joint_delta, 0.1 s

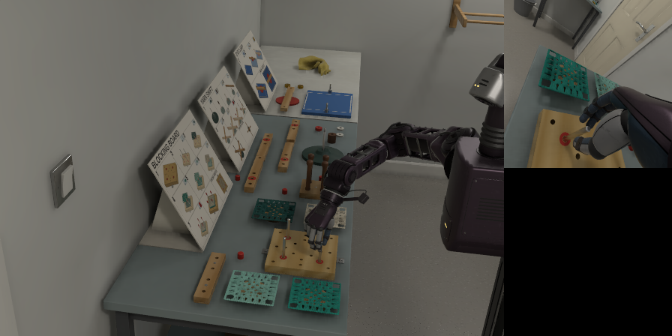R joints 49 64 -68 123 70 -50 -4, 400 -140 80, 0 0 -100, 51 86 0, 19, tips 13 23 104, 20 55 105, 5 55 105, -8 34 56, -18 33 50. Torso joints 671. Base. Camera 380 1260 991, 14 -89 -44, -99 -16 3

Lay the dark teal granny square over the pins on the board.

R537511498525508479541501t500500500i500500500m500500500r500500500l500500501 B500500500
